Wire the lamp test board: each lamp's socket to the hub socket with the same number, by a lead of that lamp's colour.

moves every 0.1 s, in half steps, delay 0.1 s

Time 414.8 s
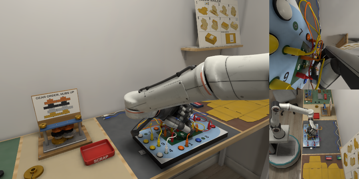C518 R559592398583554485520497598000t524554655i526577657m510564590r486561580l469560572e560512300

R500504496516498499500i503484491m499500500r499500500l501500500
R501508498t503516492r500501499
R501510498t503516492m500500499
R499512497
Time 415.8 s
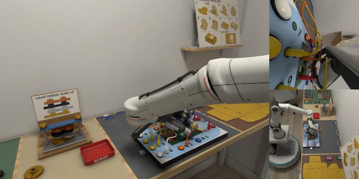C518 R559593398582556491520486597000t523555654i532577658m509564590r486561580l469559572e560512298

hold
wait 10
R497508496t504518491i498482488r500500499
R497506496t504519490i498480487
R497508496
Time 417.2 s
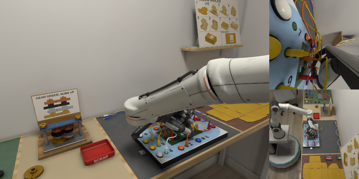C518 R559593398582556491520487597000t522555654i531578658m509564590r486561580l469559572e560512298

R501508498t506520489i503479486
hold
hold
hold
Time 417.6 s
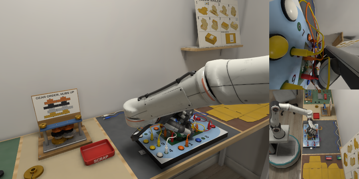C518 R559594397583555491519488597000t521555654i527578658m509564590r486561580l469559572e560512298

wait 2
Rt507522487i505476484
Rt507523487
R501508498i505475483
R503510499
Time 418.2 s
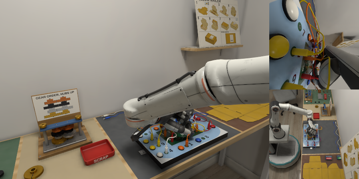C518 R559594397583555491519488597000t520555654i526578658m509564589r486561580l469559572e560512298

R503510499
hold
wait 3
R503504499t507521489i505478485m500500501r500500501l500500501
R503500499t506510494i503489491m500499506r500497504l502497503
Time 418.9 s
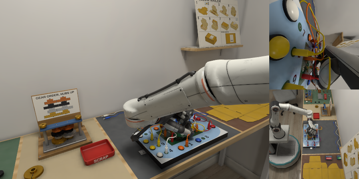C518 R558594397583555491519488597000t520555654i526578658m509564589r486561580l469559572e560512299

R503498499t504498499i500501497m500500508r500499507l501498506
R503496499t504493500i499506498m500499508r500498508l501498507
R505490498t503493501i498507500m499500509l500499505
R508482497500500500500i499507500m499501505r500500503
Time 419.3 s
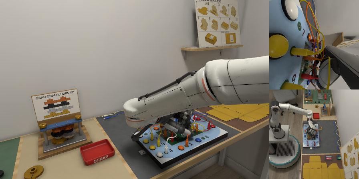C518 R559594397583555490519488597000t524553653i526580656m509563597r486559586l469557578e560512298

R508482497501500503500t500498501i499503501m500500503r500500503l500500502
R507486499t499500500i500499500m500500502r500500503l500500502
R507490499r500500503l501500502
Rm500499502r500499502l501500502
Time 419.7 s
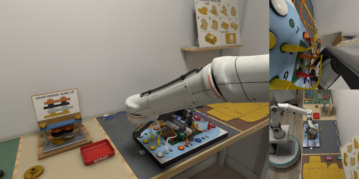C518 R560591397582556491519488597005t525548655i525586657m509563603r486558591l469556582e562511296

Rm500499502r500499502l501500502
Rt500502500i500497500
Rt500505500i500495500
hold
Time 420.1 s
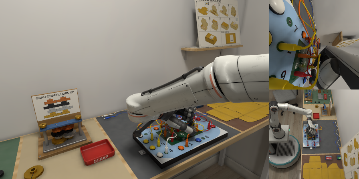C518 R560590397582556491519488597002t524549655i525584657m509561605r486557594l470556584e562511296

Rt500504500i501495500
Rt500503500i501495500
Rt500503500i501495500
Rt500499500i500499499
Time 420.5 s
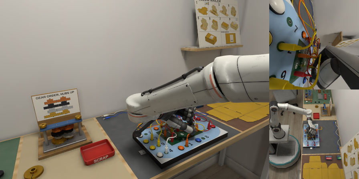C518 R560590397582556491519488597000t524554655i526579657m509561605r486557594l470556584e562511296

Rt501504498i501494497m500500498r500500498l500500499
Rt502509495i502490494m500500495r500500496l500500496
Rt502513494i502487493r500500496l501500496
Rm500500495r500500496l501501496
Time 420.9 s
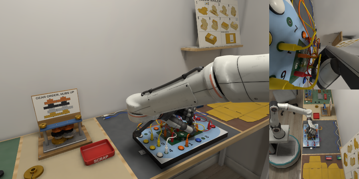C518 R560590397582556491519488597000t524555654i527576656m509561602r486557591l470556582e562511296

R501504498i502489494m500500495r500500496l501501496
R501510498r500500496
R503514499t502511495m500500496r500501496l500501497
R504516497m500500496r500501496l500501497
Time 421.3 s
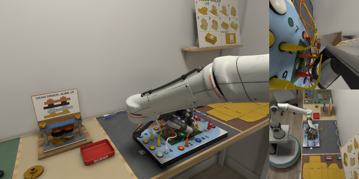C518 R560591397582556491519488597000t524556654i527576656m509562596r486557586l470557577e562511296

R505518496
R505518496m500501496r499501496l500501497
hold
R505514496
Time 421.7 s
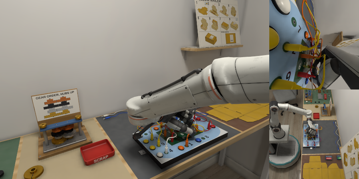C518 R560593397582556491519487597000t523556653i527577656m509562591r486558581l469558574e562511297

Rm500502498r500502499l500501499
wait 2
R505508496t503509496i501490495r499502499
R505504496t503508497i501491496r499501499
R505502496t503504498i501495497m500500503r500499502l501499502
R505500496498500499500t502497500i500503499m500498510r500498505l501498505
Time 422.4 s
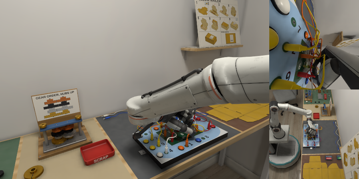C518 R560592397582556491519488597000t523556653i526577656m509564589r485561580l469560572e562511296

Rt501492501i499508500m500499510r501496510l502495509
R504500497t501492502i499508501m499498512r500498511l501497509
R496496500i499507501
R486490502i499503501r500500503l500501504
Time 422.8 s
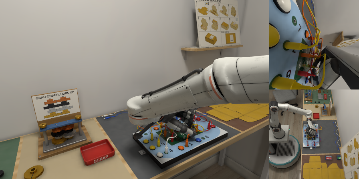C518 R561593397582556491519488598002t524550654i526584656m509562600r486557589l470555581e562511296

R478470504t500499500m500500502r500500502l500500502
R475448505501500503500t500497500i500501500
R481432502503504513500
R490426502502508522500
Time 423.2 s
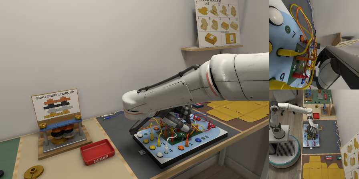C518 R556586398582557491519488597006t525547655i525587657m509561605r486557594l469555585e562511296

R486432509503510529500
R471444517506512532500
R450464526508512533500
R432478535508512533500
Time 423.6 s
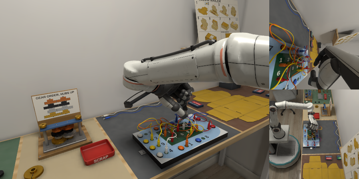C518 R551573399568572488528490595008t525545655i525588657m509562605r486557594l469555585e564511294

R424486537509512531500
R422488538510510532500
R419490539512510533500
R422494538513512531500
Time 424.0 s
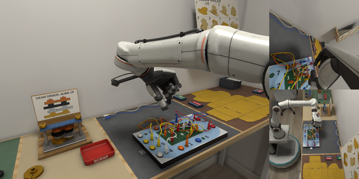C518 R534570408547587487539492592008t525545655i525588657m509562605r486557594l469555585e558513302

R422500538513512531500
R422506538515512532500
R420514537517512533500
R423520536517512532500
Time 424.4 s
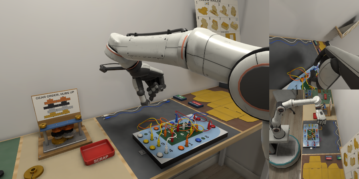C518 R515570417524597493549494587008t525545655i525588657m509562605r486557594l469555585e551517310

R420526537517514532500
R420532537519514532500
R423538536520512531500
R421544536520512531500
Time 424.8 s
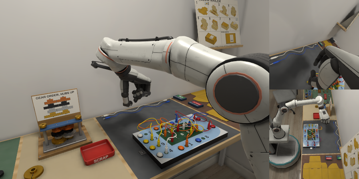C518 R496576426502600504559496581008t525545655i525588657m509562605r486557594l469555585e545521315

R421548536521514529500
R421550536521514529500
R429548533523514530500
R441548526524514528500
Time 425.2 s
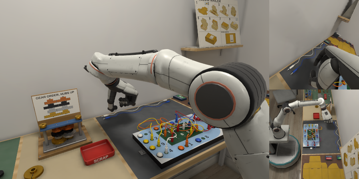C518 R477586436482597519568498573008t525545655i525588657m509562605r486557594l469555585e539525319

R463548515525514526500
R484546505524512524500
R499534497518510518500
R503522495510506512500
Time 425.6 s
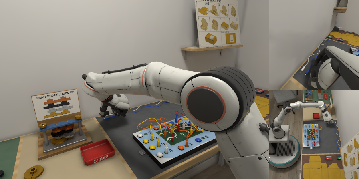C518 R467596441468587538575499566008t525545655i525588657m509562605r486557594l469555585e537526319

R502508496504502505500
hold
R503500499500500500500
hold
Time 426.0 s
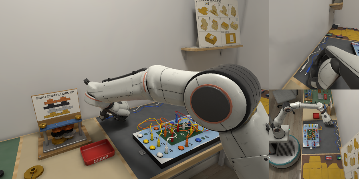C518 R467599441465583543577500564008t525545655i525588657m509562605r486557594l469555585e538525318

hold
hold
R501498512
R498500526
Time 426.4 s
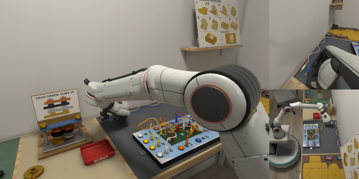C518 R467599441465583543577500564008t525545655i525588657m509562605r486557594l469555585e538525318

R495504540500502500500
R491506547502504501500
R495514540
R499522524
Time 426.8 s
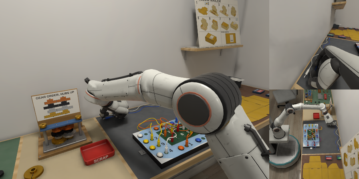C518 R465601450466583544578500562008t525545655i525588657m509562605r486557594l469555585e534530323

R504520505
R511514488
R516510474t498500500
R518506469
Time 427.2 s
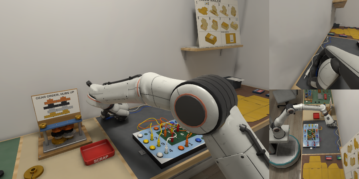C518 R466604451465583544578500562008t526545655i525588657m509562605r486557594l469555585e533531325

R519504467t497500500
R519502467
R514500478
R506496492t497499501
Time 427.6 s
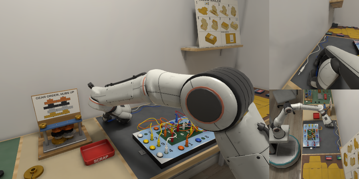C518 R470604444465583544578500562007t526546654i525588657m509562605r486557594l469555585e537527320

R504494497498496499500t497499501
R503486499500488500500
R505474498502478501500
R504462497500470500500t501500500
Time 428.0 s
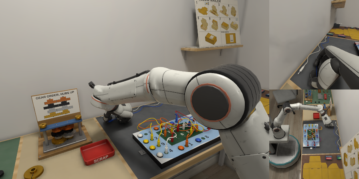C518 R470602444463583542574500567008t523545655i525588657m509562605r486557594l469555585e539525319

R506458497500466500500
R509456496500466500500
R510456494500464500500t501500500
R509458496500464500500
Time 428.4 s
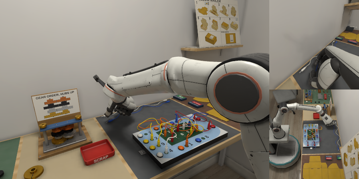C518 R470594443454583531555500583008t524545655i525588657m509562605r486557594l469555585e546520315

R511460497501464503500
R511466497501464503500
R511474497500464500500
R508480497500464500500
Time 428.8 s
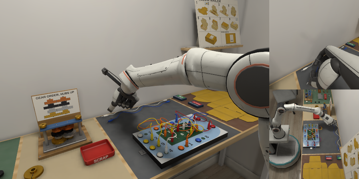C518 R471587441447583517530500595008t524545655i525588657m509562605r486557594l469555585e553517312

R508488497500466500500
R509496496501468503500
R507502495499468502500
R506508497499466502500
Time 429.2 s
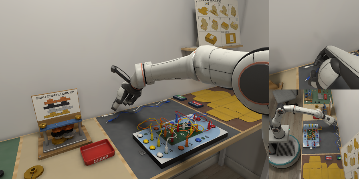C518 R472586440445583503505500600008t524545655i525588657m509562605r486557594l469555585e557517314

R505512498499464502500
R506514497499464502500
R504524497499466502500
R501538498499468502500
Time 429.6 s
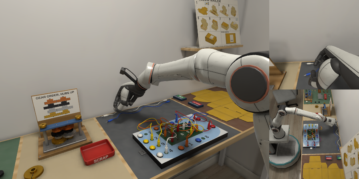C518 R473588439446583488479500598008t524545655i525588657m509562605r486557594l469555585e558519320

R501540498499474502500
R501530498501482503500
R501514498501490503500
hold
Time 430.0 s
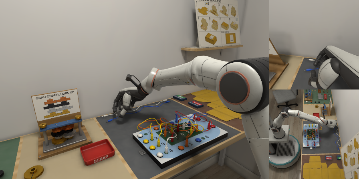C518 R474596438448583479462500593008t524545655i525588657m509562605r486557594l469555585e557523327

hold
R501500498
hold
hold
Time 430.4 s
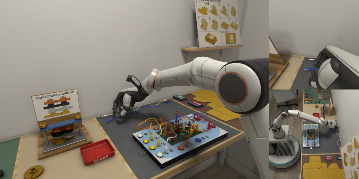C518 R473596438448583479462500592008t524545655i525588657m509562605r486557594l469555585e557524328

hold
hold
hold
R492500498500506500500
